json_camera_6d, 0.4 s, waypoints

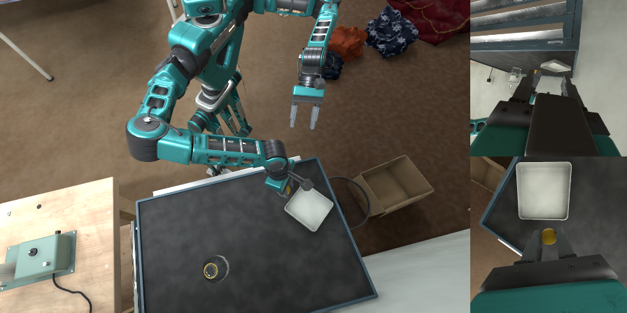R 163 104 717, 33 52 79, -48 81 -33, 30. L 227 -109 755, -7 95 32, 99 11 -12, 56. Camera 781, -6 -40 -91
{"right": {"position": [0.163, 0.104, 0.717], "rotation": [0.813, 0.272, -0.516, -0.481, 0.812, -0.331], "gripper": 0.030}, "left": {"position": [0.227, -0.109, 0.755], "rotation": [0.144, -0.305, 0.941, 0.987, 0.110, -0.116], "gripper": 0.056}}

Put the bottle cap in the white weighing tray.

{"right": {"position": [0.237, 0.140, 0.700], "rotation": [0.703, 0.377, -0.603, -0.629, 0.726, -0.279], "gripper": 0.024}, "left": {"position": [0.227, -0.108, 0.755], "rotation": [0.145, -0.305, 0.941, 0.987, 0.111, -0.116], "gripper": 0.056}}
